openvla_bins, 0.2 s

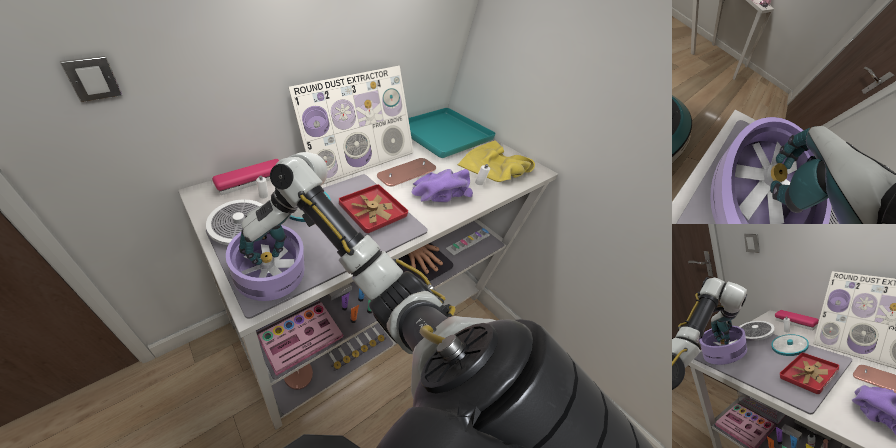R -158 70 725, -3 71 70, -94 22 -27, 24, tips 15 27 124, 24 66 125, 6 66 125, -10 40 64, -21 39 59. Base. Head -47 42. Camera 1425, 4 -72 -69

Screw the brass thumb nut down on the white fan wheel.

128 128 128 129 117 118 49 128 127 128 128 127 128 128 127 128 128 128 128 128 128 128 128 128 128 128 128
